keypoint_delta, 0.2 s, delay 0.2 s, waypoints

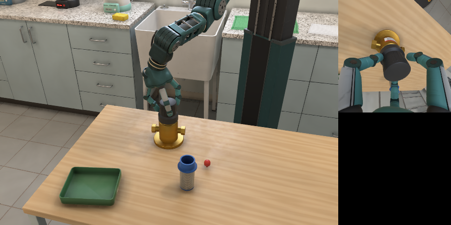R -14 600 933, 26 96 -10, 90 -28 -33, 63, tips 0 -39 151, 35 20 152, -35 20 152. Base. Camera 1603, -1 55 83, 100 1 0

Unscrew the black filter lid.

R521500520507501513410499407t500499501i501501501m499500500 B500500500
